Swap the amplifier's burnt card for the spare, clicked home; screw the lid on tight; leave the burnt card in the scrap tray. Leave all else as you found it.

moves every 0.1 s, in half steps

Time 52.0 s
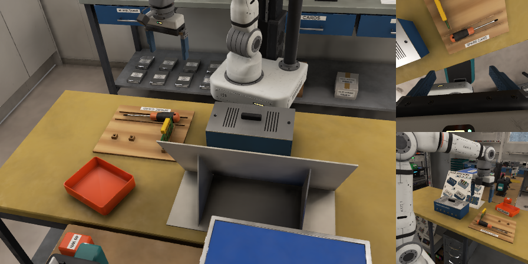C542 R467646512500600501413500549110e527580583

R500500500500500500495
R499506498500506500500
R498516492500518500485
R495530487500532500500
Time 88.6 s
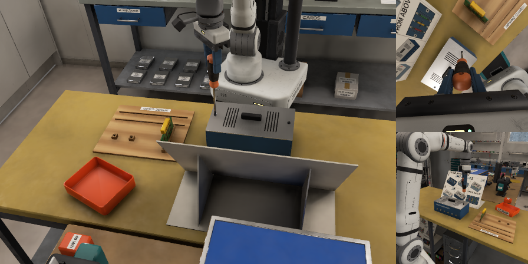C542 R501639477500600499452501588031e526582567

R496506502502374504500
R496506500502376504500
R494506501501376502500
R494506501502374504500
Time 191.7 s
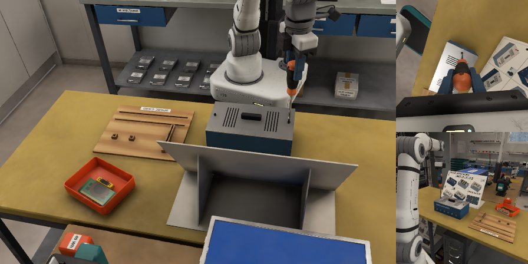C542 R554639463500600499517499401031e538586555

R500506500502626499500
R500506500502626499500
R502506499502624499500
R502506499502624499500
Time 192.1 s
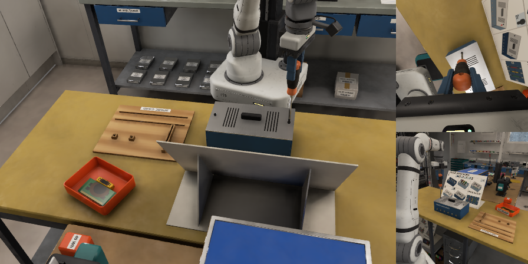C542 R554639463500600499434499425031e538586555

R500506500502626499500
R500506500502626499500
R500506500502626499500
R500506500502626499500
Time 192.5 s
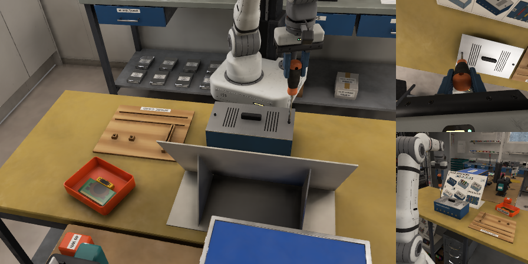C542 R554639463500600499400500494031e538586555

R500506500502624499500
R499506498502624499500
R499506498502626499500
R500506500502626499500
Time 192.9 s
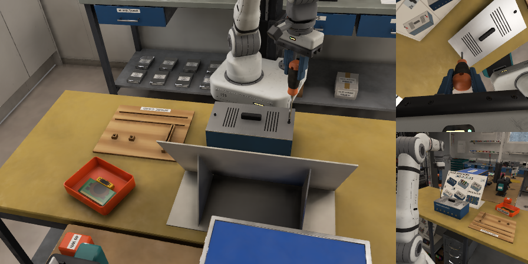C542 R554639463500600499441500581031e538586555

R500506500502626499500
R500506500502626499500
R500506500502626499500
R500506500502624499500
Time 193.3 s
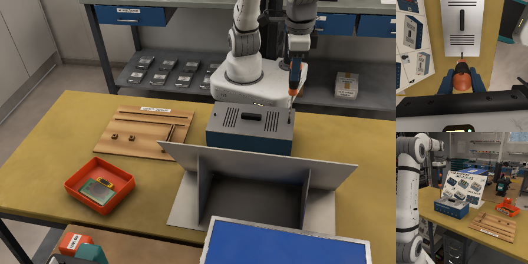C542 R554639463500600499526501596031e538586555

R500504500502616499500
R500498500502576499500
R500494500500524500500
R500492500500458500500
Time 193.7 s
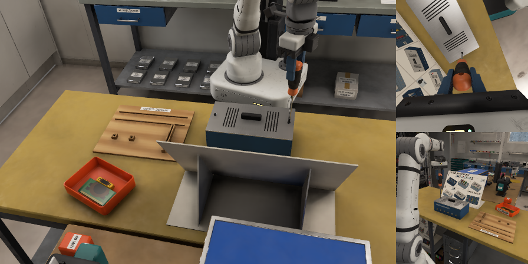C542 R554638462500600500561500579031e538586554

R501492502500406500500
R500496500500382500500
R500500500500376500500
R500500500500376500500
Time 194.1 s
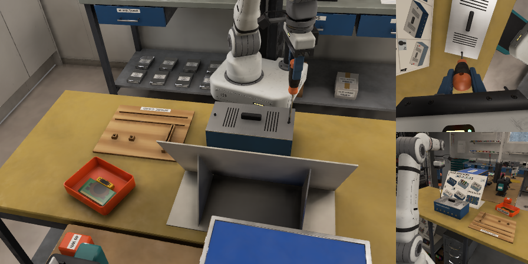C542 R554638463500600500481500598031e538586554

R500500500500378500500
R501500502498378501500
R501500502498376501500
R501498502501376502500
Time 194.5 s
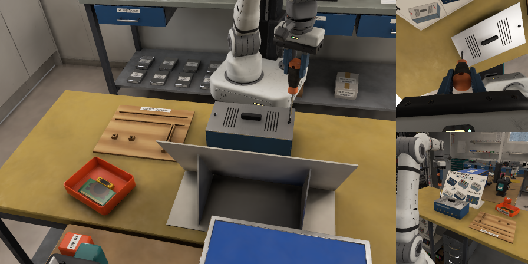C542 R554638463500600500417501556031e538586555

R500498500501378502500
R500500500500378500500
R498500501500376500500
R498500501498376501500
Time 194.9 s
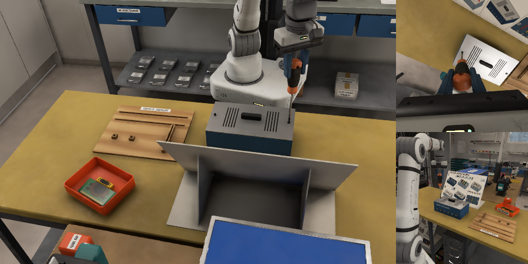C542 R554638463500600500408500460031e538586554

R500500500498376501500
R501498502498376501500
R500498500501378502500
R498500501501378502500
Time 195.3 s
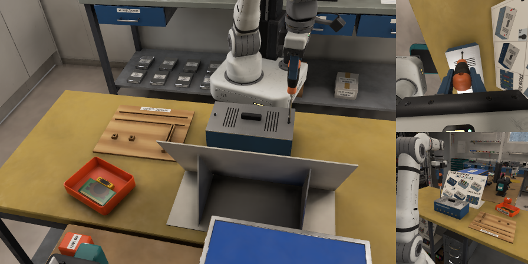C542 R554638463500600500473500404031e538586555

R500500500500376500500
R498500501498376501500
R500500500498376501500
R500500500500378500500
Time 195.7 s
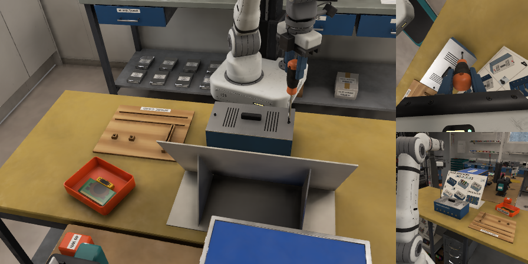C542 R554638463500600500559500419031e538586555

R500500500500386500500
R500506500500426500500
R500510500
R500508500500494500500
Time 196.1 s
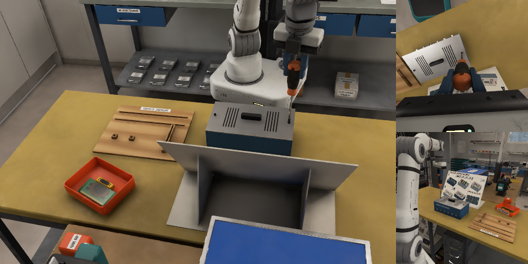C542 R554639463500600499588500452031e538586555

hold
hold
R500506500502552499500
R500506500502602499500
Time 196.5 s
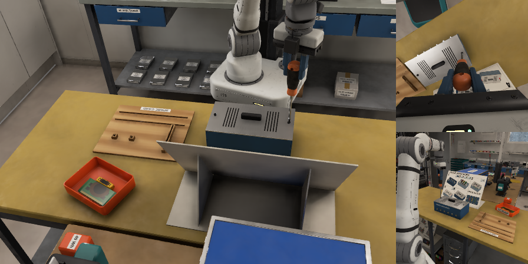C542 R554639463500600499574499433031e538586555

R500506500502624499500
R500506500502624499500
R502506499502624499500
R502506499502626499500
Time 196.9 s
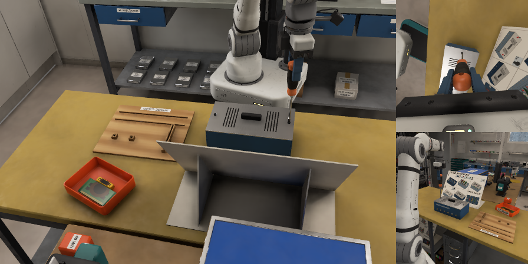C542 R554639463500600499495499400031e538586555

R502506499502626499500
R500506500502626499500
R500506500502626499500
R500506500502626499500
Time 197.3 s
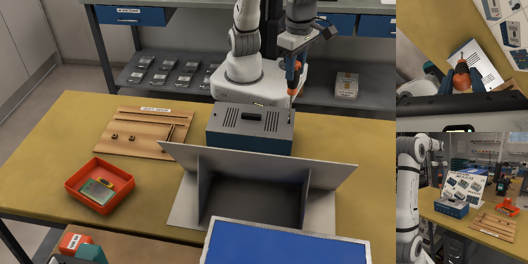C542 R554639463500600499419499441031e538586555

R500506500502626499500
R500506500502626499500
R500506500502626499500
R500506500502626499500
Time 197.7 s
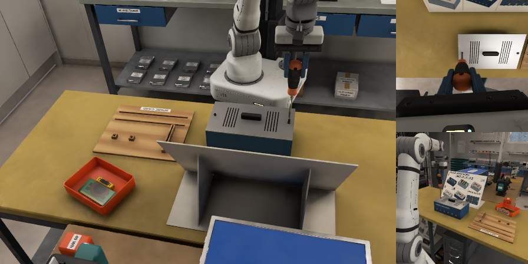C542 R554639463500600499404500527031e538586555

R500506500502626499500
R500506500502626499500
R499506498502626499500
R499506498502626499500
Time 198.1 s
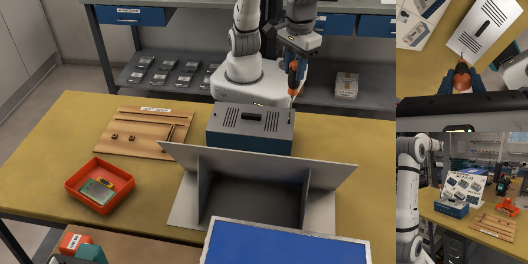C542 R554639463500600500461500592031e538586555

R500506500502624499500
R500506500500624500500
R500506500500626500500
R500506500502618499500
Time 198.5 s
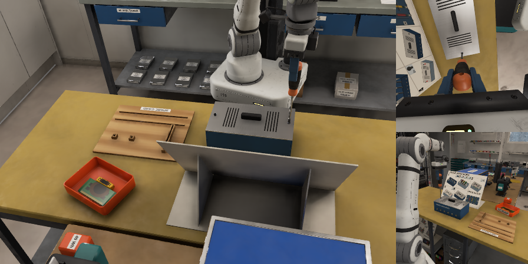C542 R554639463500600500546500589031e539586555

R499500498502576499500
R500494500500524500500
R500492500500458500500
R501492502500406500500
